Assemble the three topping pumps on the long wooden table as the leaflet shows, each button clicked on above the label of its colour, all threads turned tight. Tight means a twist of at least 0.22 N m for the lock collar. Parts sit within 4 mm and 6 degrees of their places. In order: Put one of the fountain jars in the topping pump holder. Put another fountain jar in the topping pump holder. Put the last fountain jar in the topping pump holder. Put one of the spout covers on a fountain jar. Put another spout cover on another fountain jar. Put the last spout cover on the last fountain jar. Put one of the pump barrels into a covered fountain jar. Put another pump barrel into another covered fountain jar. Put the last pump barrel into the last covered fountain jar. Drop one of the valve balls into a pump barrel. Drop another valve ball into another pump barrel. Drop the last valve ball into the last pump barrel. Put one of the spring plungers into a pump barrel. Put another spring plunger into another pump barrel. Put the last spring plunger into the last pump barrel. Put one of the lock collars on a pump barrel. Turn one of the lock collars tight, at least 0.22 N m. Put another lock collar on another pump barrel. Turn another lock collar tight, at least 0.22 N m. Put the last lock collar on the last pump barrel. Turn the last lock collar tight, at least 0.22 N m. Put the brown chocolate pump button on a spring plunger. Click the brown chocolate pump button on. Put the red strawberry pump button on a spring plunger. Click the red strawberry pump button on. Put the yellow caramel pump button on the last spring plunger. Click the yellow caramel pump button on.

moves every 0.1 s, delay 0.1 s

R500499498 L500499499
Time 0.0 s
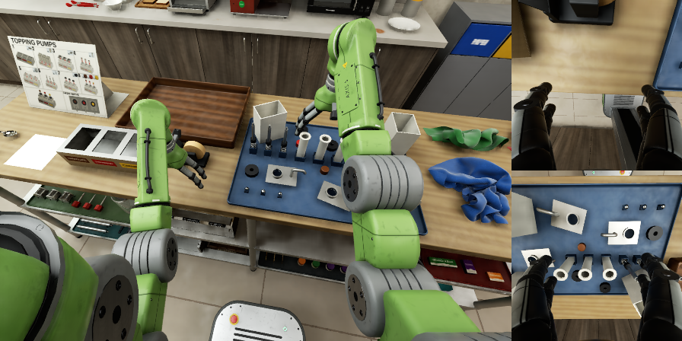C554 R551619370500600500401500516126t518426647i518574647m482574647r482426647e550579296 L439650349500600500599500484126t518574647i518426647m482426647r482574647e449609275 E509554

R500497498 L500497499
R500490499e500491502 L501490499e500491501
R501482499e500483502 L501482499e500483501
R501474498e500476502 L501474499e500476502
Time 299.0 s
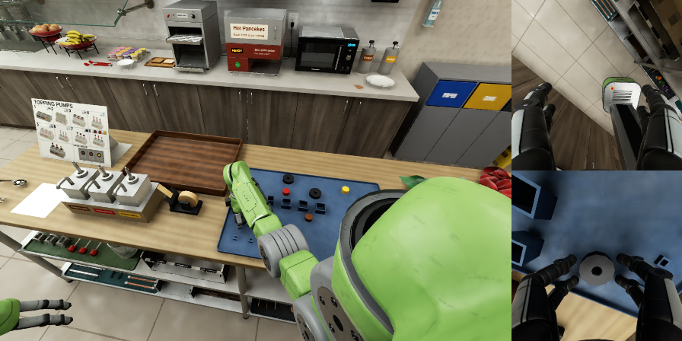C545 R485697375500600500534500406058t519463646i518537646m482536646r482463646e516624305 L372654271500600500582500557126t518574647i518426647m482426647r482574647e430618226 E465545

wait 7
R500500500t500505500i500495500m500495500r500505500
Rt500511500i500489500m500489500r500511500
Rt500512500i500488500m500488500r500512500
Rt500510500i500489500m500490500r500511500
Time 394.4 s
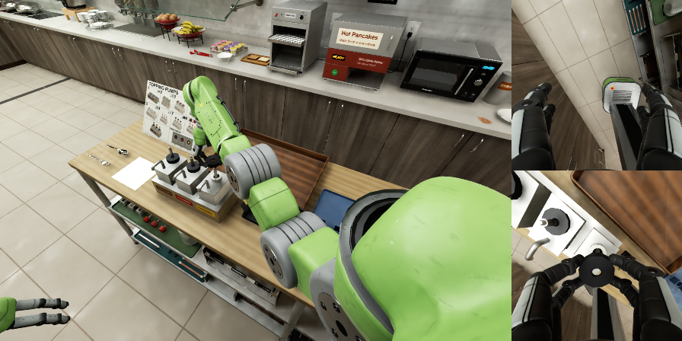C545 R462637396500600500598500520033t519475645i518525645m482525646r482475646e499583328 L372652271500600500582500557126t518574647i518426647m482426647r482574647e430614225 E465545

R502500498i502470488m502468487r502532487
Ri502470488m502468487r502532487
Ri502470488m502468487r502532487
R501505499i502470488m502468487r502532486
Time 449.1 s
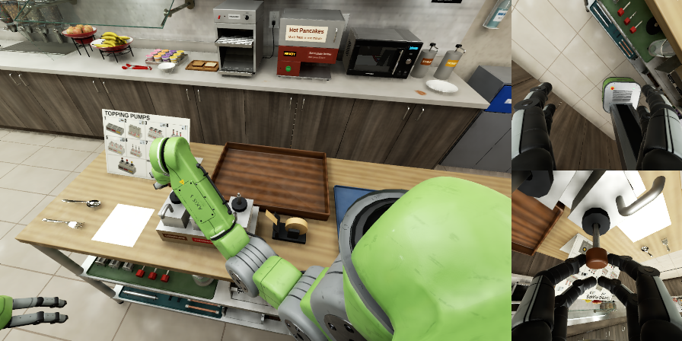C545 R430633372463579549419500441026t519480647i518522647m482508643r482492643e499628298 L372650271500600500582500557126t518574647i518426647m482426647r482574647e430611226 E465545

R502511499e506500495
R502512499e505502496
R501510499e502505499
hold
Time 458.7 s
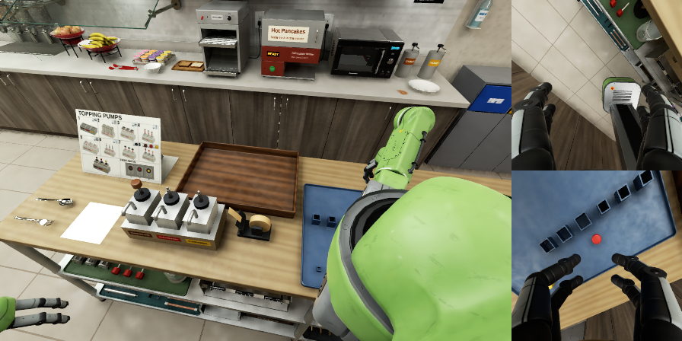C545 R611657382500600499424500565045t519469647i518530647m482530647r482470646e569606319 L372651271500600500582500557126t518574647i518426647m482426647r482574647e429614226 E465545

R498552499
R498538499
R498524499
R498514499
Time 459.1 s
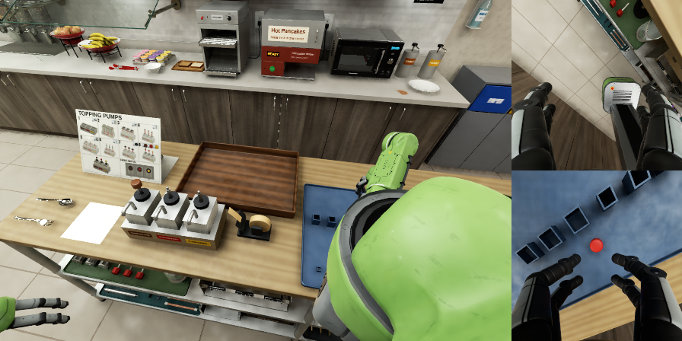C545 R611675382500600500424500565045t519469647i518530647m482530647r482470646e568613318 L372651271500600500582500557126t518574647i518426647m482426647r482574647e429614225 E465545

R499506499
hold
hold
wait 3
R499499499
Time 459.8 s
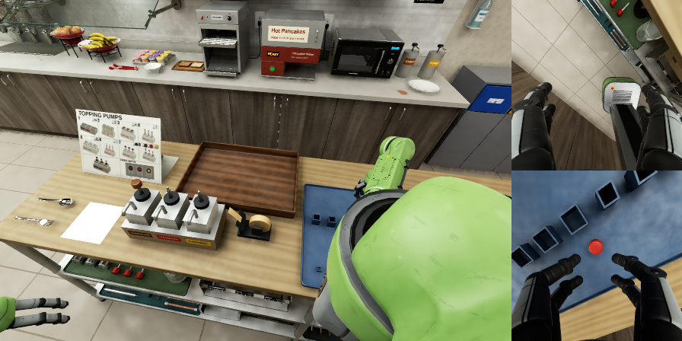C545 R611677382501600500424500565045t519469647i518530647m482530647r482470646e568614318 L372651271500600500582500557126t518574647i518426647m482426647r482574647e429614226 E465545

R498499498
R498498498
hold
R499498499
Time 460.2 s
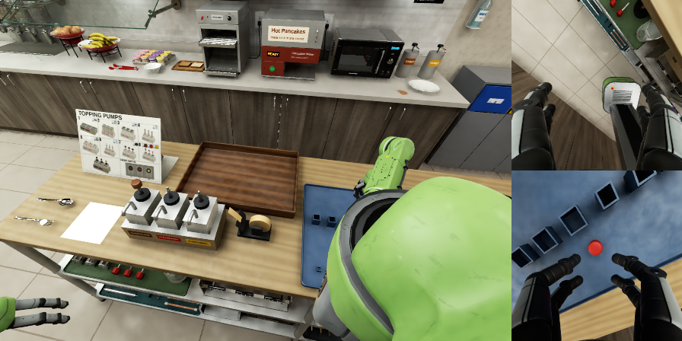C545 R610676382501600500424500565045t519469647i518530647m482530647r482470646e568614318 L372651271500600500582500557126t518574647i518426647m482426647r482574647e429614226 E465545

hold
R500501499e501492502
R501510498500500501500e502495502 Le500497500
R503521498
R502531497
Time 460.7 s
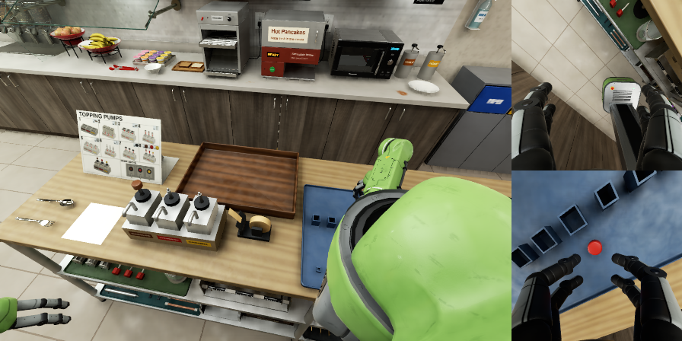C545 R611681382500600500424500565045t519469647i518530647m482530647r482470646e569615318 L372653271500600500582500557126t518574647i518426647m482426647r482574647e429614225 E465545

R501530499
R500526499
R499518499
R500510499
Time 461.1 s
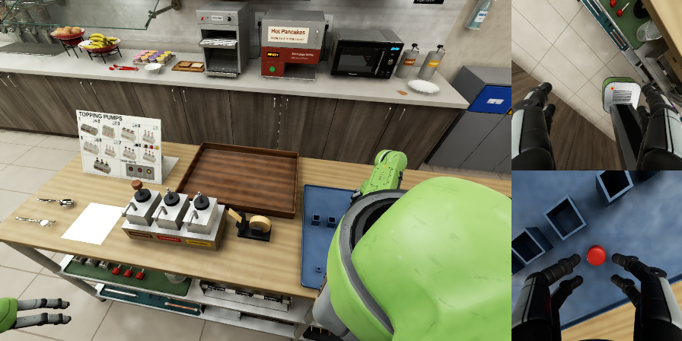C545 R611692382499600499424500565045t519469647i518530647m482530647r482470646e569616319 L372653271500600500582500557126t518574647i518426647m482426647r482574647e429614225 E465545

R499506498
R500502499
R500500498500500500500
hold
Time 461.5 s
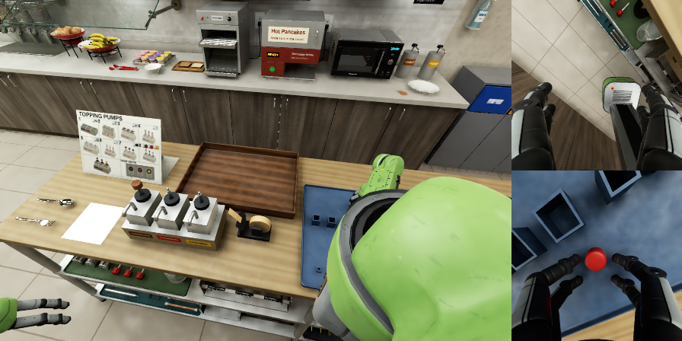C545 R611695382500600500424500565045t519469647i518530647m482530647r482470646e570616319 L372653271500600500582500557126t518574647i518426647m482426647r482574647e429614225 E465545

hold
hold
Rt500506500i500494500m500494500r500505500
Rt500512500i500489500m500489500r500510500
Rt500509500i500492500m500492500r500508500
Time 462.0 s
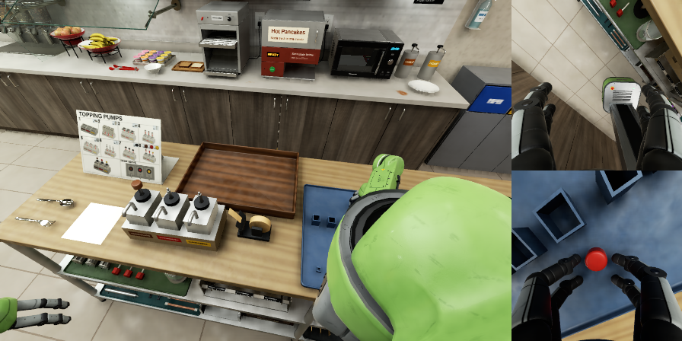C545 R611695382500600500424500565039t519473647i518528647m482528647r482472646e570616319 L372653271500600500582500557126t518574647i518426647m482426647r482574647e429614225 E465545

Rt500507498i500490497m500490497r500510498
Rt500514494i500478492m500480492r500520493
Rt500522490i500468485m500471486r500529487
Rt499523489i500467484m500475487r500525487
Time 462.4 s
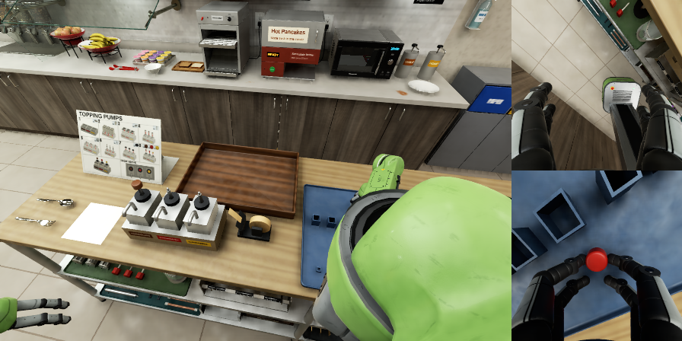C545 R611695382500600500424500565026t519479646i518521646m482510642r482489643e570616319 L372653271500600500582500557126t518574647i518426647m482426647r482574647e429614225 E465545

Rt499523490i500468485m500485493r500515493
R499492499t500521492i500470487m500488495r500512495
R500480499t500520493i500471488m500489496r500511496
R500463499t500519493i500473489m500491496r500510496
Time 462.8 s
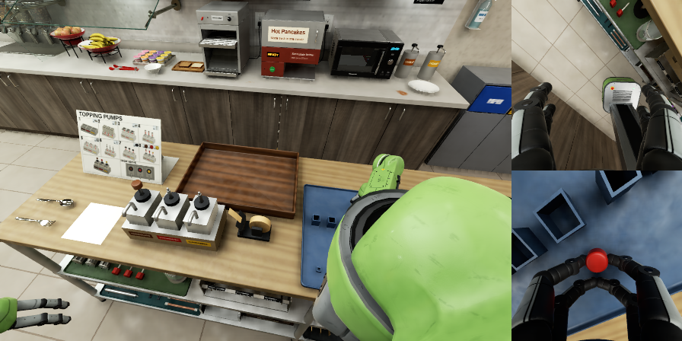C545 R611693382500600500424500565025t518480646i518521646m482505641r482494641e569616319 L372653271500600500582500557126t518574647i518426647m482426647r482574647e429614225 E465545

R500448498t500517494i500475491m500493497r500508497
R500437498t500515494i500478492m500495498r500505497
R500433499t500513495i500480493m500498499r500503498
R499430499t500512496i500482494m500499500r500501499
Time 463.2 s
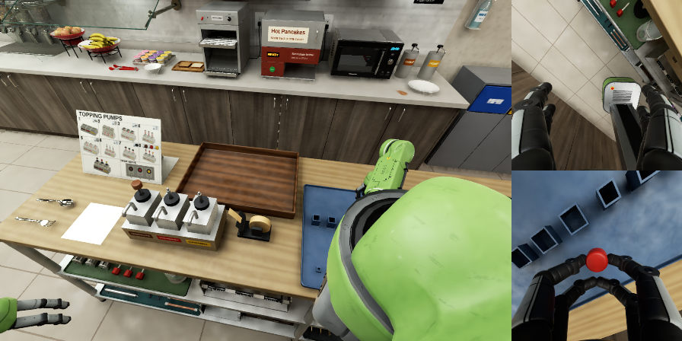C545 R611672382500600500424500565025t518480646i518521646m482505641r482493642e569611318 L372653271500600500582500557126t518574647i518426647m482426647r482574647e429614225 E465545

R498430499t500511496i500483495m500500501r500501500
R493432499499498501500i500484495r500500501
R482436499499496501500m500501500
R466447499499494500500t500510497i499485495m500501500r500499500
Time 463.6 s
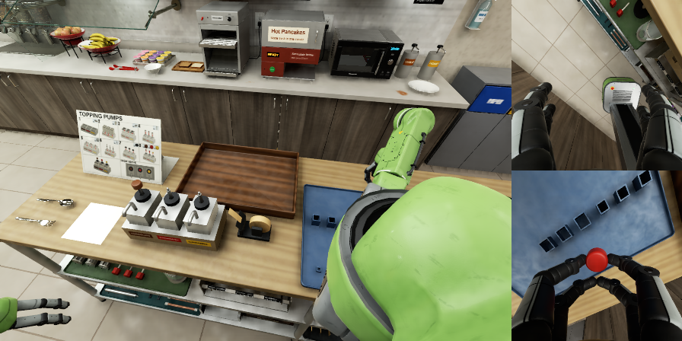C545 R609645382500600500423500563026t518480646i518521647m482507643r482492643e568599319 L372653271500600500582500557126t518574647i518426647m482426647r482574647e429614225 E465545

R449464500499491500500t500509497i499486496m500502500r500499500e473475494 Le500501500
R437482500499488501500i499487496r500498500
R431492502499487501500i499487496
R431499504499486501500i499486496
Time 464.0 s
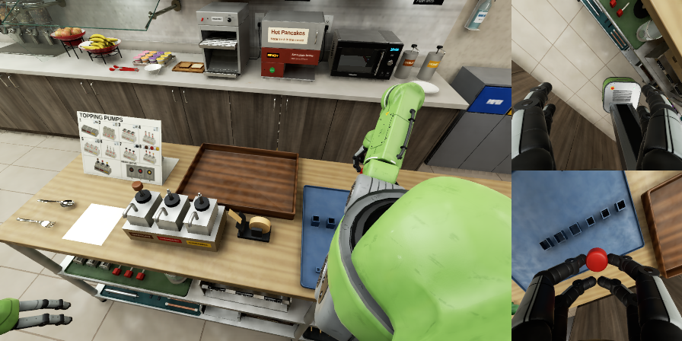C545 R588634383500600501415500553026t518479647i518521647m482508643r482491643e556595316 L372655271500600500582500557126t518574647i518426647m482426647r482574647e429616226 E465545

R432499508499485501500t500510497m500499500r500501500
R432500510499485501500t500511496i499484495m500498499r500502499
R433500511499485501500i499484494
R433499509500485501500i499484495m500499500
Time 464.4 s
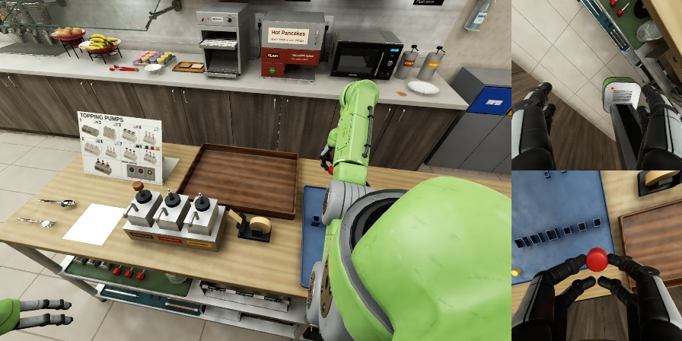C545 R561634387500600500406500534026t518479647i518521647m482507642r482491643e543596316 L372654271500600500582500557126t518574647i518426647m482426647r482574647e430616225 E465545

R432499506500485501500t500510497i499485495
R432499502500485500500
R432499499500485500500
R432499495500485501500
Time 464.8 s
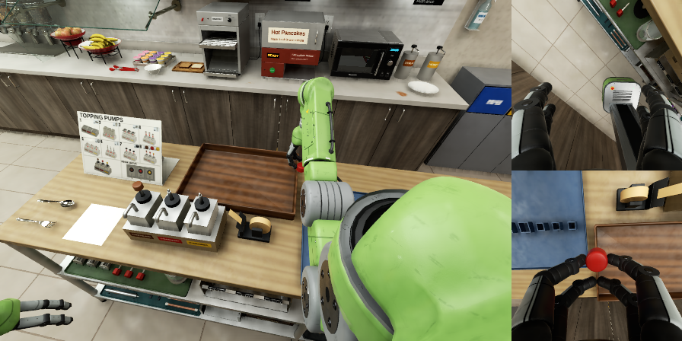C545 R533634390501600499401501513026t518479647i518521647m482507643r482492642e532596317 L372654271500600500582500557126t518574647i518426647m482426647r482574647e430616225 E465545

R433499491500485501500i499486496m500501500r500499501
R434499488500485501500t500510497i499486496
R434498485500485501500i499487496
R435499483500485501500t500509497i499487496m500501500r500499500
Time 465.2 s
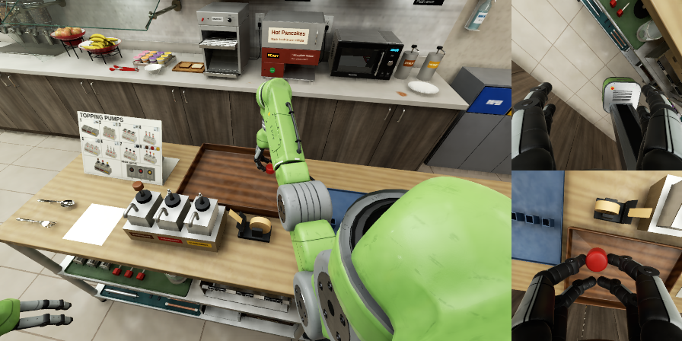C545 R506634386501600499400500492026t518479647i518521647m482508643r482491643e520596315 L372654271500600500582500557126t518574647i518426647m482426647r482574647e430616225 E465545

R435499481500485501500i499487496m500502501
R435499481500485501500i499488496r500499500
R435499481500486501500i499487496
R435499483500486501500i498486496m500499500
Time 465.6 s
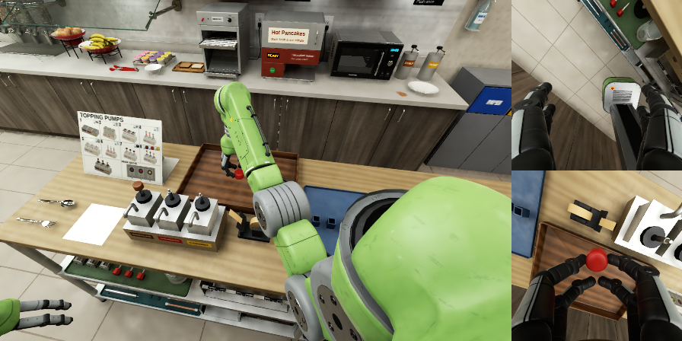C545 R479634379501600499404500471026t518479647i518521647m482509643r482490643e508596314 L372654271500600500582500557126t518574647i518426647m482426647r482574647e430616225 E465545

R435499485500487501500i498486496r500501500
R434499489501488501500i498486496
R434499492501489501500i498486496
R435499494501489501500i498487496r500499500
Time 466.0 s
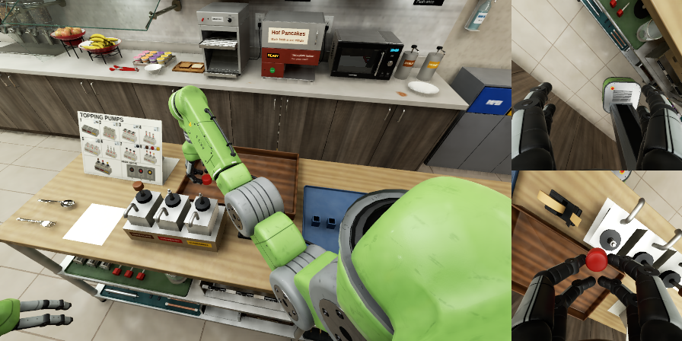C545 R451634374501600499411500454026t518479647i518521647m482508643r482491643e493594316 L372654271500600500582500557126t518574647i518426647m482426647r482574647e430616225 E465545

R439499496501490501500i498487496m500501500
R448501497501492502500t500508497i498488496
R463503497501494502500i498488496m500502500
R479505498501496502500t500509497i498487496m500501500
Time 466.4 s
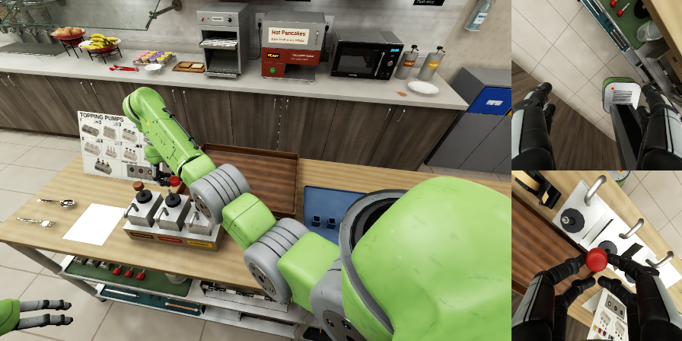C545 R428635373501600499418501443026t518479647i518521647m482509643r482490643e480587319 L372655271500600500582500557126t518574647i518426647m482426647r482574647e431616225 E465545

R493505500t500511496i498485495m500498499r500502499
R501504501t500512495i498483494m500495498r500504498
R503503500500500501500t500513496i498483494
Ri498482494r500503499
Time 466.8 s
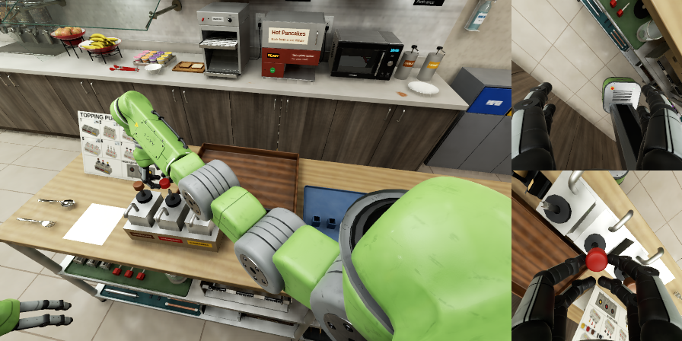C545 R424637373500600500420500441026t518480646i518521647m482507642r482492642e478588319 L372654271500600500582500557126t518574647i518426647m482426647r482574647e431616225 E465545

Ri498482494
Rt500512496i498483494
Rt500511496i498484494m500500501r500500501
Rt500510497i498486496m500502501r500499501
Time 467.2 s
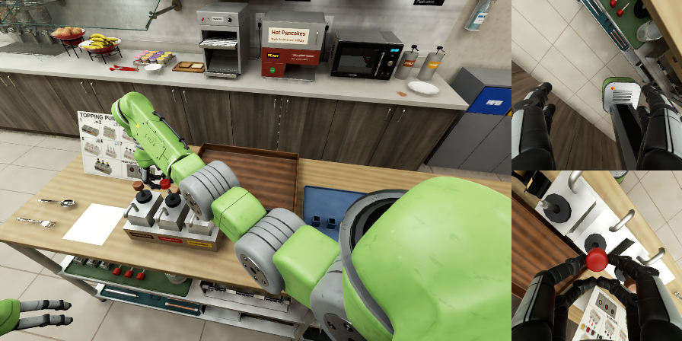C545 R424637373500600499420500441026t518480647i518521647m482507642r482493642e478588319 L372655271500600500582500557126t518574647i518426647m482426647r482574647e431616225 E465545

Rt500509497i498487496m500502501r500498501
Ri498488497m500503501r500497501
Rt500508498i498489497m500503501r500496501
Rt500507498i498489497m500503501
R503499500i497489497
R504499500i497489496
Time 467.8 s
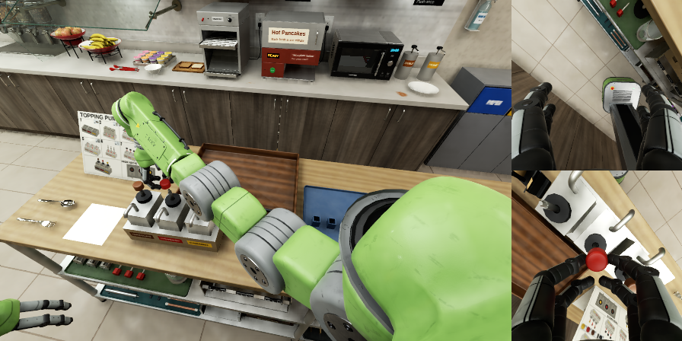C545 R424637373500600499420500441027t519479647i518522647m482511644r482488644e478588319 L372654271500600500582500557126t518574647i518426647m482426647r482574647e431616225 E465545

Rt500508497i497488496m500499500r500501500
Ri497488496
Rt500509497i497487496m500498499r500502500
Rt500510497i497486496m500498499r500502499
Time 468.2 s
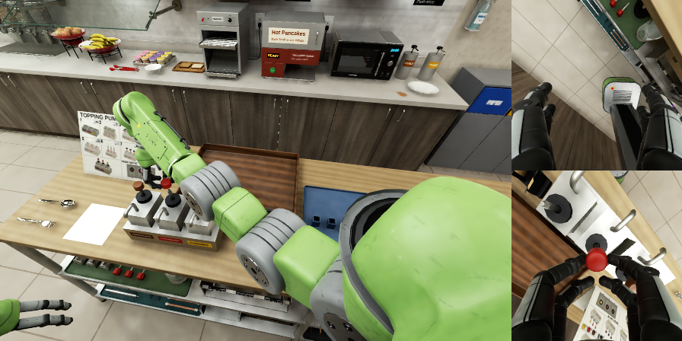C545 R424637373500600499420500441026t519479647i518521647m482510644r482489644e478588319 L372654271500600500582500557126t518574647i518426647m482426647r482574647e431616225 E465545

R502504498i497486496
R503510498501500500500i497487496
R503512498t500509497i497487496
R503509499i497487496m500501500r500499500
R502507499i497487496
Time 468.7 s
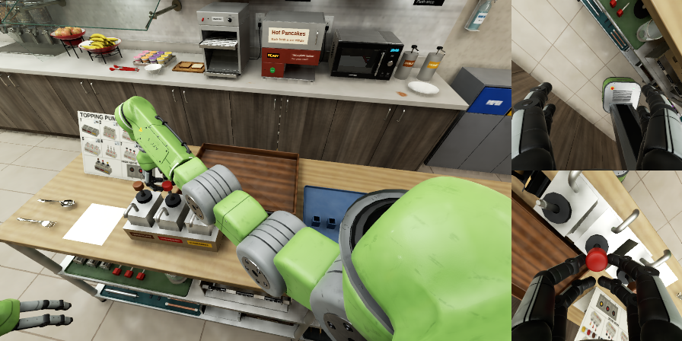C545 R424641373500600500420500441026t519479647i518521647m482509643r482490643e479591319 L372654271500600500582500557126t518574647i518426647m482426647r482574647e431616225 E465545

R502506499i497487496
R502505499t500510497i497486496m500499500r500501500
R502505499i497485495m500498499
Rt500510496i497485495
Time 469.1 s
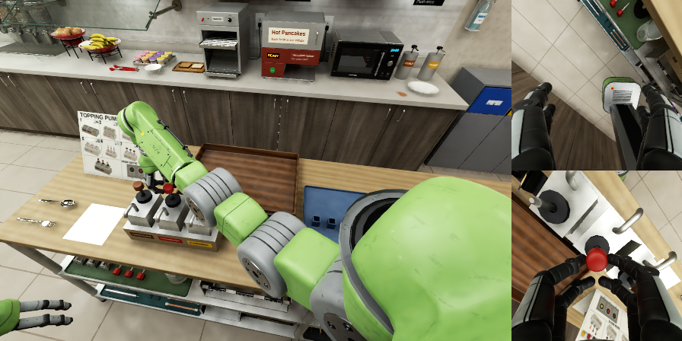C545 R425644373500600500420500441026t519479647i518521647m482509643r482490643e479593319 L372654271500600500582500557126t518574647i518426647m482426647r482574647e431616225 E465545

Ri497486496m500499500
Ri497486495
Ri497485495r500501500
Rt500511497i497484495m500499500r500502500
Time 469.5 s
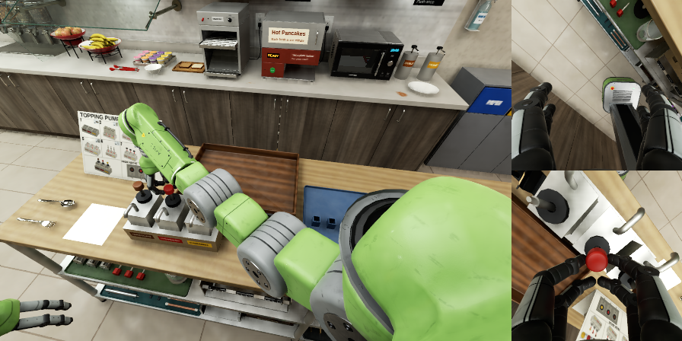C545 R425644373500600500420500441026t519479646i518521647m482508643r482491643e479593319 L372654271500600500582500557126t518574647i518426647m482426647r482574647e431616225 E465545

Ri497484494m500498499r500502499
Ri497485495
Rt500509497i497486496m500501500r500499500
Rt500508497i497489497m500502501r500498501
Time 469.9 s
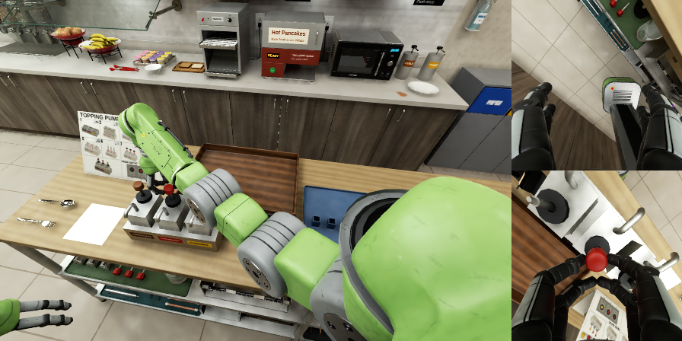C545 R425644373500600500420500441026t519479647i518521647m482507642r482492642e479593319 L372654271500600500582500557126t518574647i518426647m482426647r482574647e431616225 E465545

Rt500504499i499495499m500501501r500499501
Rt500499500i500499500m500499500r500501500
Ri500501500m500500499r500500499
Rt500498500i500501500m500501500r500499500
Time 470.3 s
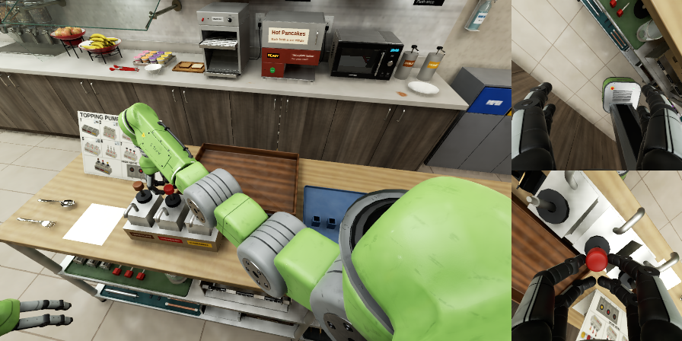C545 R425644373500600500420500441029t519478647i518523647m482508643r482492643e479593319 L372654271500600500582500557126t518574647i518426647m482426647r482574647e431616225 E465545

Rt500498500i500502500m500503500r500497500
Rt500496499i500503499m500505500r500496500
Rt500495499i500506499m500514502r500487502
Rt500497500i500504500m500515503r500486503
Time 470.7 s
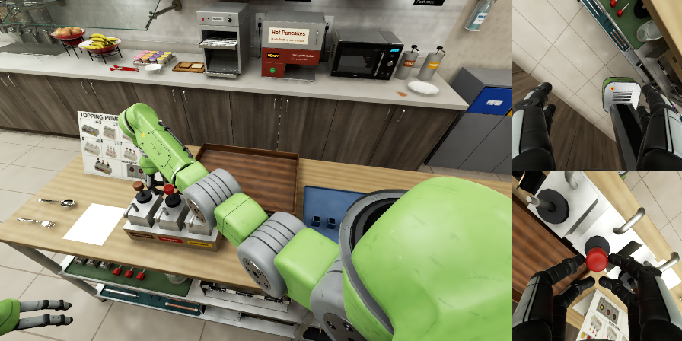C545 R425644373500600500420500441036t519474646i518526647m482513643r482487643e479593319 L372654271500600500582500557126t518574647i518426647m482426647r482574647e431616225 E465545

Ri500502500m500513503r500487503
hold
R501492499m500504501r500496501
R501483499
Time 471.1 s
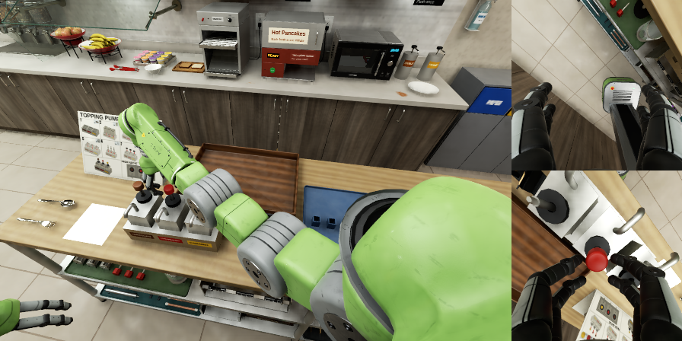C545 R425644373500600500420500441040t519472647i518528647m482526646r482474646e479593319 L372654271500600500582500557126t518574647i518426647m482426647r482574647e431616225 E465545

R501482499
hold
R502497499
hold
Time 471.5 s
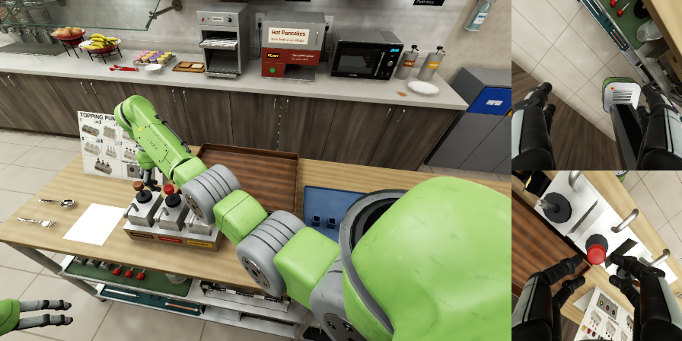C545 R424639373500600500420500441039t519472647i518528647m482527646r482474646e479590319 L372654271500600500582500557126t518574647i518426647m482426647r482574647e431616225 E465545

Rt500502500i500499500m500500501
Rt500507500i500493500m500494501r500506501
Rt500513500i500488500m500488500r500511501
Rt500508500i500488500r500511500
Rt500506498i500492498m500491497r500508497
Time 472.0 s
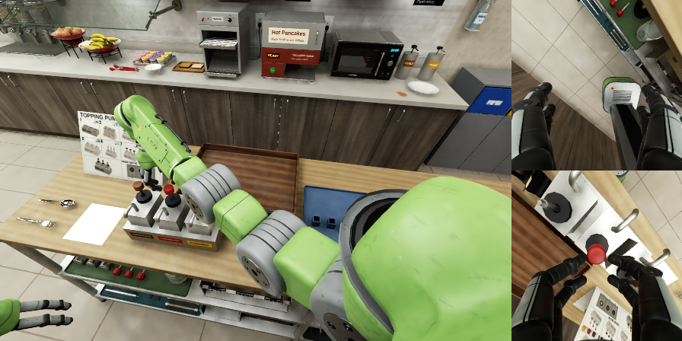C545 R424639373500600500420500441023t519482647i518520647m482520647r482480647e479590319 L372654271500600500582500557126t518574647i518426647m482426647r482574647e431616225 E465545

Rt500501500i500499500m500499500r500502500
Rt500503499i500496499m500496499r500504499
R502501499t500510496i500486495m500487495r500514495
R501504499t500517493i500476489m500477489r500524489
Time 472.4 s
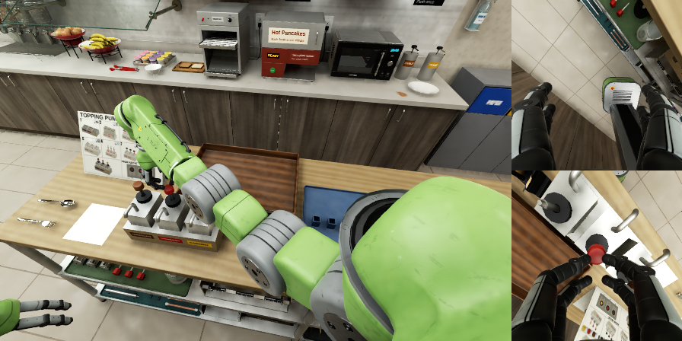C545 R424639373500600500420500441008t519488645i518512645m482511645r482489645e479590319 L372654271500600500582500557126t518574647i518426647m482426647r482574647e431616225 E465545

R502505499t500497502i500503502m500503502r500496502
R502504499t500493503r500491504
R502505498t500493503i500509504
R502507498t500493503i500508503
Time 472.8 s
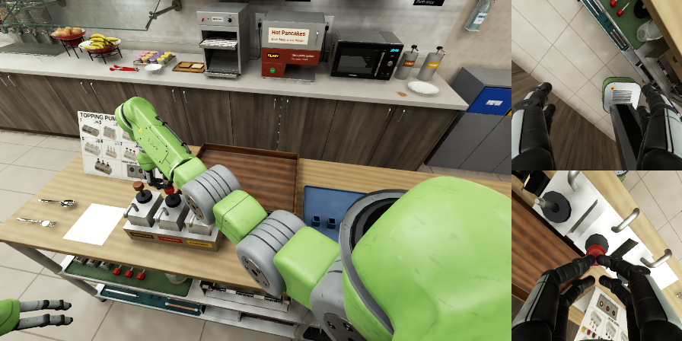C545 R424640373500600500420500441002t519490645i518508644m482513646r482487646e478591319 L372654271500600500582500557126t518574647i518426647m482426647r482574647e430616226 E465545

R502509499t500493503i500509503
R502510499t500492503i500510503
R502511499t500491504i500511504
Rt500490504i500512504
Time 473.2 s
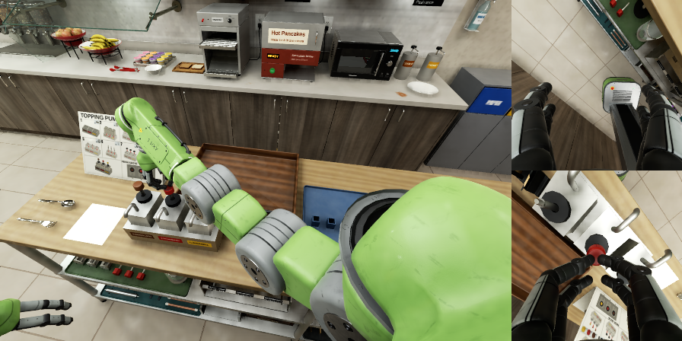C545 R424641374500600501420500441003t519490644i518509644m482514647r482486646e478590320 L372654271500600500582500557126t518574647i518426647m482426647r482574647e430616226 E465545

Rt500489505i500513505
Rt500488505i500513505
Rt500488505i500514505
Rt500487505i500514505
Ri500515505
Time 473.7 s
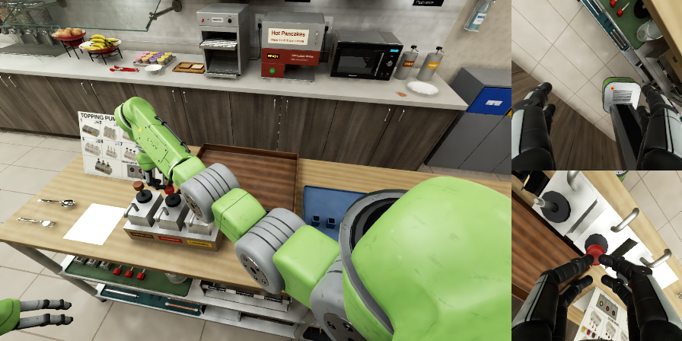C545 R423640374500600500420500441007t519489645i518511645m482514647r482486646e478590320 L372655271500600500582500557126t518574647i518426647m482426647r482574647e430616226 E465545

Rt500486505i500516505m500501500r500499500
R504508499503500503500t500479504i500511501m500507500r500493500
R505501498507500506500t499471503i500505498m500512500r500488500
R506496498512500509500t499467502i500504497m500513500r500487500
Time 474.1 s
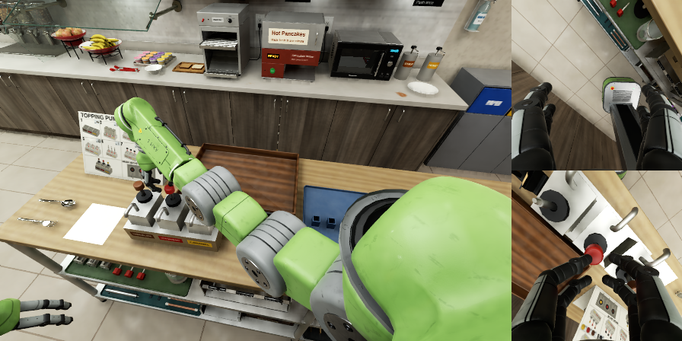C545 R424640373497600505419501441037t518474648i518527649m482520647r482480646e480595318 L372655271500600500582500557126t518574647i518426647m482426647r482574647e431616226 E465545

R505490498515500512500t500487499i500502498
R505490495517500514500t500506498m500505500
R505494494519500514500t501513499
R505499494520500514500
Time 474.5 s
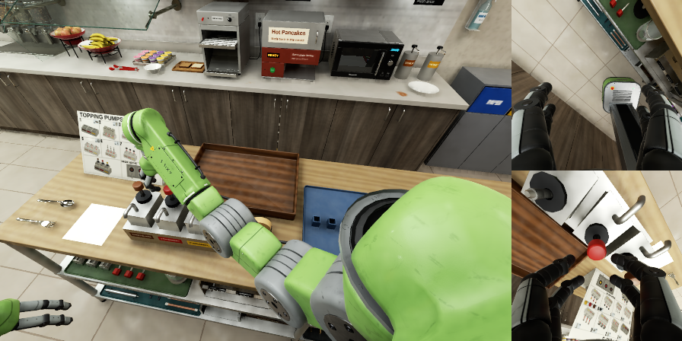C545 R425637372480594527419500441047t518466647i518529647m482528647r482472647e488612307 L372654270500600500582500557126t518574647i518426647m482426647r482574647e430616225 E465545

R504502495520500514500
R503505496516500512500
R502507498511500509500
R501509499507500506500
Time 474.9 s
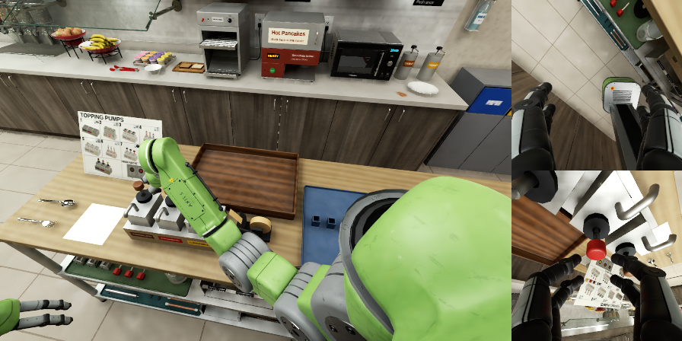C545 R425638372465581547419500441043t519470647i518529647m482529647r482471647e497627298 L372654271500600500582500557126t518574647i518426647m482426647r482574647e430616226 E465545

R501512499
R502509499
hold
hold
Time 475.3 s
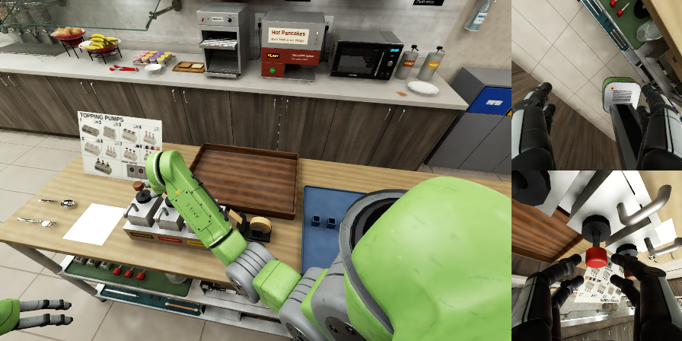C545 R425642371463579550419500441043t519470647i518529647m482529647r482471647e499630295 L372654271500600500582500557126t518574647i518426647m482426647r482574647e430616226 E465545

R501500499
hold
hold
R501500500
hold
R500499500
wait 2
